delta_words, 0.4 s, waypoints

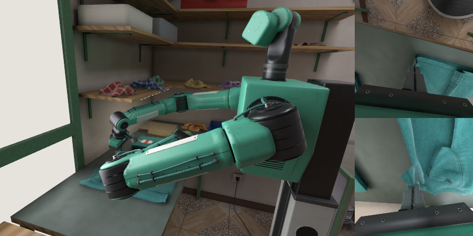R -276 476 924, -12 95 30, -30 25 -92, 3. L 7 527 854, -13 95 30, -27 25 -93, 3. Base. Camera 1387, 1 28 96, 100 -5 0

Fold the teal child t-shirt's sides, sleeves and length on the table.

R left 14 down 9 near 54 tipaway 7 ccw 8 tipright 2 close 3 L left 7 down 6 near 26 tipaway 7 tipright 2 close 3
